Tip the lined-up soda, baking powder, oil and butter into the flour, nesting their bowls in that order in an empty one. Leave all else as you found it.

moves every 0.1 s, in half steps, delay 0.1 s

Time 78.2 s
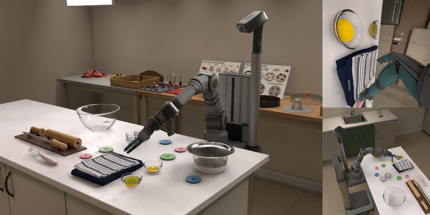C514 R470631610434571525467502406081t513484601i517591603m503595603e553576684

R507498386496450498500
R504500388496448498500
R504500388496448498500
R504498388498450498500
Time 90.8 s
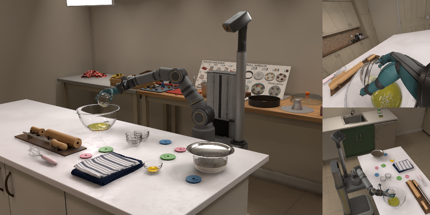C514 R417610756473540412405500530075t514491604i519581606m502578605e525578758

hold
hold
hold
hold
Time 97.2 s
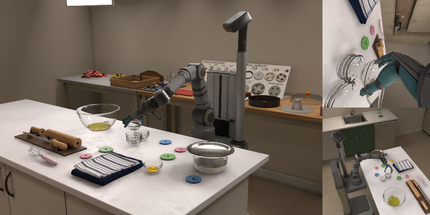C514 R464627682476573564406500465075t514491604i519581606m502578605e544568723

R496552498
R498544500e482506494
R498526500
R500514502
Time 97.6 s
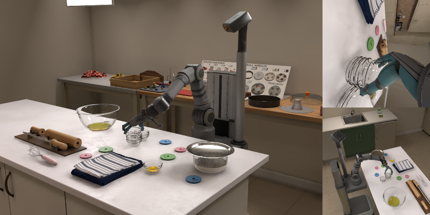C514 R464635682476573564406500465075t514491604i519581606m502578605e541569721

hold
R500500500
hold
hold
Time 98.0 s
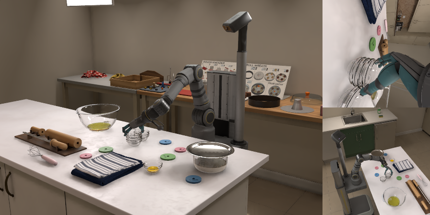C514 R464636682476573564406500465075t514491604i519581606m502578605e541569722

R498500500t499505501m500495500
R498502500t500501500m500499500
Rt500499500i500501500m500501500
Rt500498500i500502500m500501500
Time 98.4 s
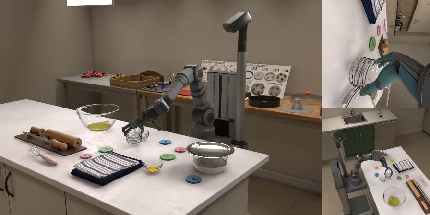C514 R464636682476573564406500465077t514491603i519581606m502579605e541569721

Rt500498500i500503500m500502500
R500494500t500498500i500503500m500503500
R500480500t499495497i500508496m500511499
R500464496500498500500t499492495i499515492m501514497
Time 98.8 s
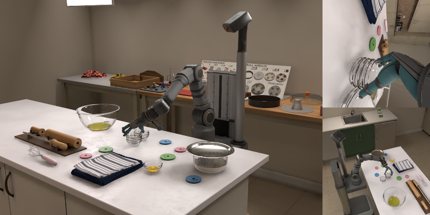C514 R464636682476573564406500465081t515487603i519585606m502582605e541569722

R508460477500490500500t499496498i499510495
R517464451500480498500t499500499i499504498
R527478426498470498500
R532488411498460496500
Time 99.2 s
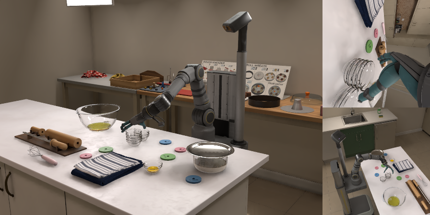C514 R466630677472573562409500459081t513483600i518596600m503595602e543569722

R537496403496456496500
R537498401498454496500
R538500399496452496500
R538500399496452498500
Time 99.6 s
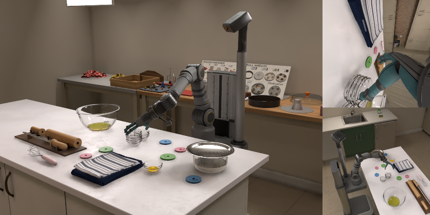C514 R471629660459574553422502438081t513484600i518595601m503595602e543569720

R538500399496452498500
R537500401496452498500
R537500401498452496500
R537502401498452496500
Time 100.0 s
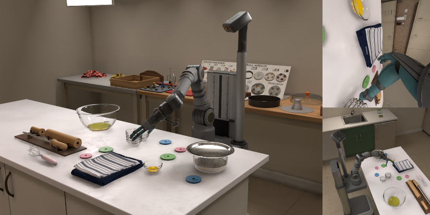C514 R477629643448576539442502419081t513484600i518595601m503595602e542570717

R535502401496454496500
R535502401496452496500
R535502401496452496500
R535502401496452496500
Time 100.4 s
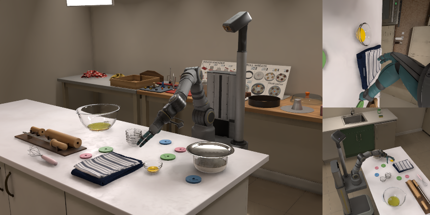C514 R483630626441578523466502406081t513484600i518595601m503595602e539573713

R533502401496452496500
R533502405496454496500
R526502420496460498500
R520502442496466498500
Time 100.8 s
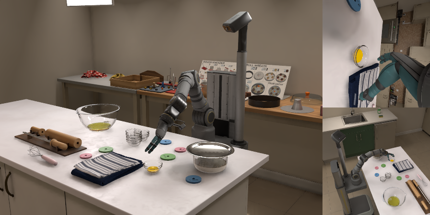C514 R489630609439579506492501400081t513484600i518595601m503595602e534577707

R512502463
R506502480498488500500
hold
hold
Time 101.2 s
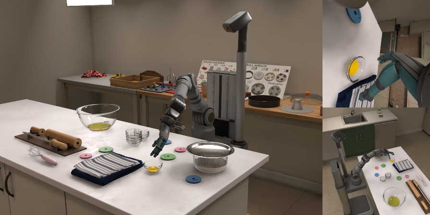C514 R491631602440580497504500400081t513484600i518595601m503595602e532579705

hold
hold
R496522496
R495544489
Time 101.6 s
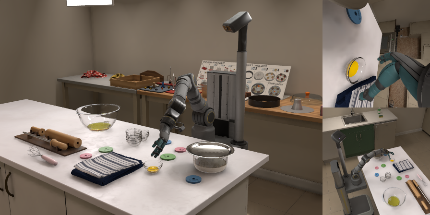C514 R491631602439579497505500400081t513484600i518595601m503595602e532579705

R495562489e486518483
R495562491e488518483
R496556496e491514487
R498546498e499510488
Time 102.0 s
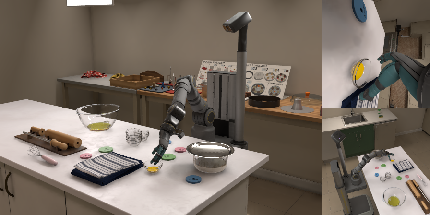C514 R490640600439579497505500400081t513484600i518595601m503595602e530582702

R500532500
R500520502
R500512502
hold
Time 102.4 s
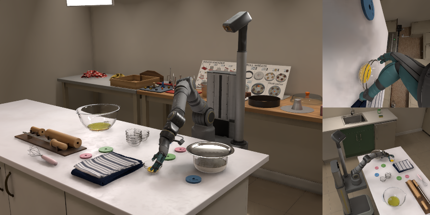C514 R491646600439579497505500400081t513484600i518595601m503595602e531583701

hold
hold
hold
R498498500t500503502i500492503m500492502
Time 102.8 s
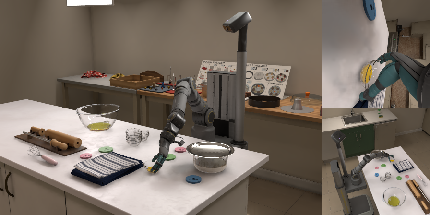C514 R491646600439579497505500400081t513484600i518595601m503595602e531583701

Rt501510504i501491503m500491502
Rt501505503i501491503m500491502
Rt501509503i500491502m500491501
Rt501509503i500491502m500492501
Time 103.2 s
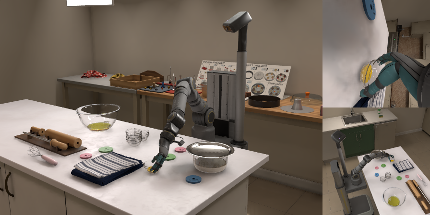C514 R490646600439579497505500400081t514490603i519586604m503586604e530583701

Rt501511502i500491501m500492500
Rt502515502i500491501m500492500
Rt502517502i500491501m500491500
Ri499491501
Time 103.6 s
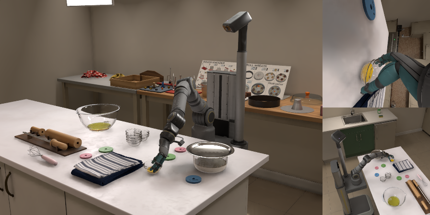C514 R490646600439579497505500400073t515495604i519579605m503581604e530583701

Rt501515502
Rt500515502
hold
hold
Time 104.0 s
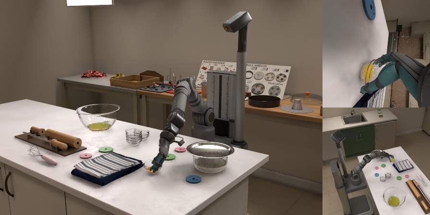C514 R491646600439579497505500400072t515495604i518579605m503581605e530583701

R498488502
R498474502
R498452502
R500438500
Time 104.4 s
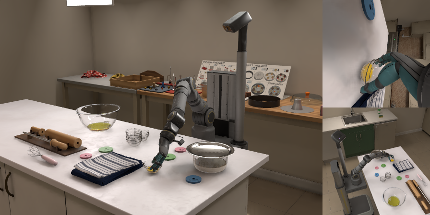C514 R490644600439580497505500400072t515495604i518579605m503581605e530583702

R500434500
R500440500
R500460502
hold
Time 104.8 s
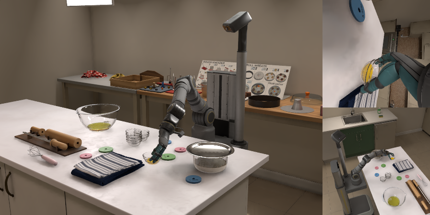C514 R491634600439580497505500400072t515495604i518579605m503581605e531581703

hold
hold
hold
R495490508
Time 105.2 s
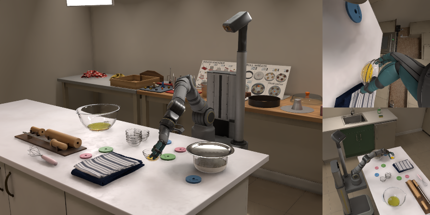C514 R491633600439579497505500400072t515495604i518579605m503581605e531581704

R490480517500504498500
R483468533500510498500
R477460548500514500500
R468454567500520500500
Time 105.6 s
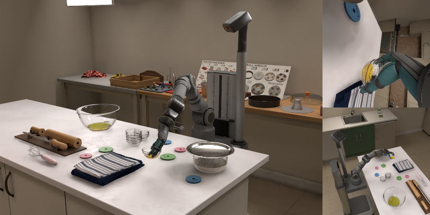C514 R489629603440580499502500400072t515495604i518579605m503581605e532579707

R460454583500522500500
R455456594500524500500
R452462600500526500500
R450466602500526500500
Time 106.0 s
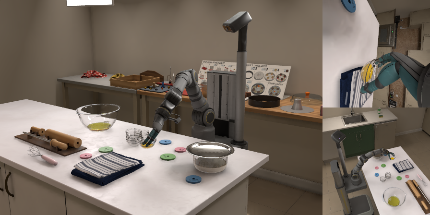C514 R483622617440580506490499401072t515495604i518579605m503581605e536572716

R450470602502526500500
R448474604502526500500
R448478604502526500500
R448482606500526498500
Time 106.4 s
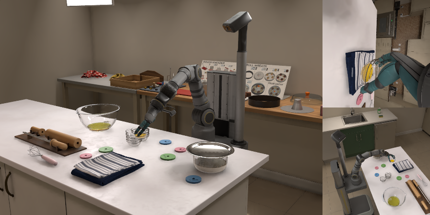C514 R474617634441580515475500403072t515495604i518579605m503581605e542568724

R448484606500526498500
R446484605500526500500
R446486605500526500500
R446488605500526500500
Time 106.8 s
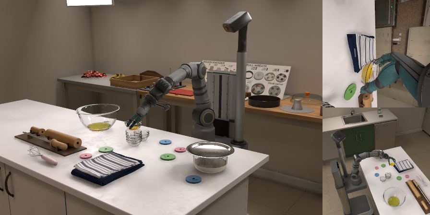C514 R466615652444580523461500408072t515495604i518579605m503581605e548566729

R446490605500526500500
R446490605502526500500
R446490607502526500500
R446492605500526500500
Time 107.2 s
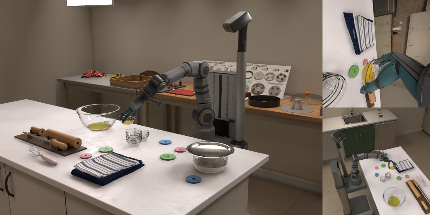C514 R457613670448580531448500415072t515495604i518579605m503581605e551566732

R444492605500526500500
R444494607500526500500
R444494607502526500500
R444496607500526500500
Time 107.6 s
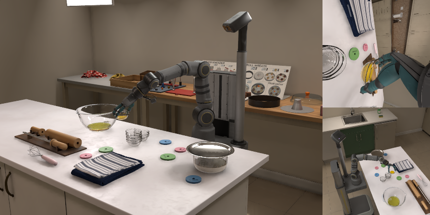C514 R448612688454580538436499423072t515495604i518579605m503581605e551566733

R442496607500526500500
R442498607500526500500
R442496609500526498500
R442494609494530495500
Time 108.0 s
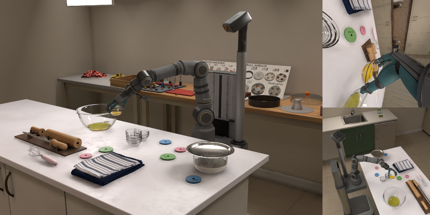C514 R439611706460580545425500434072t515495604i518579605m503581605e547566734

R440492609489532491500
R438488609481536488500
R436486608477538486500
R438488607473538485500e426524523
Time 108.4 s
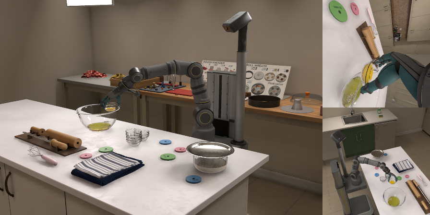C514 R430610725473585545414500449072t515495604i518579605m503581605e538568735

R440492601471536487500
R450494584467534489500
R460496565463530488500
R472500540459526488500
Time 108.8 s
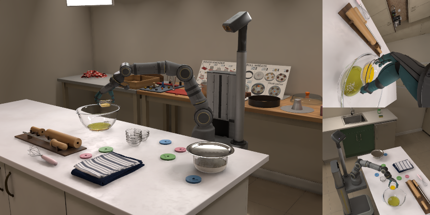C514 R421609740489594533405500468072t515495604i518579605m503581605e526573740

R482504524457522488500
R487510513457522490500
R489512511455520492500
R491512511454520494500
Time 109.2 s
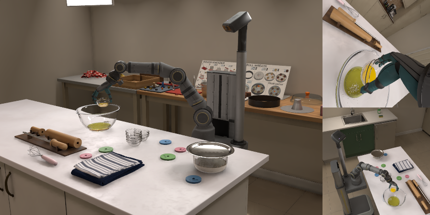C514 R418610744498599510402500481072t515495604i518579605m503581605e520577743

R493506513454520496500
R493502513454520496500
R493500513454520496500
R493500515454520498500
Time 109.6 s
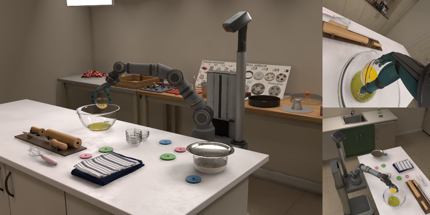C514 R417611745501599484400500493072t515495604i518579605m503581605e518579748

R494500518454520500500
R496500518454520502500
R498500518454520502500
R498500518453520504500
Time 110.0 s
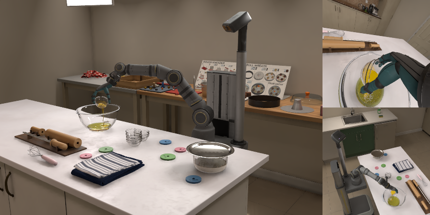C514 R416611747498591458400500504072t515495604i518579605m503581605e519580752

R500498518453520504500
R500498520453520506500
R502498520455520508500
R502498520455520508500
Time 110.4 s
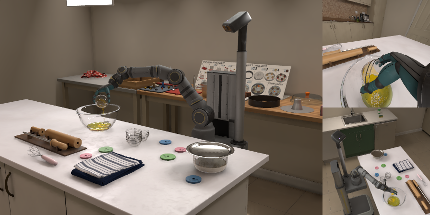C514 R415611750490576436401500516072t515495604i518579605m503581605e522579757

R504498518455520510500
R506500519455520512500
R506502519455520512500
R508504519457520514500
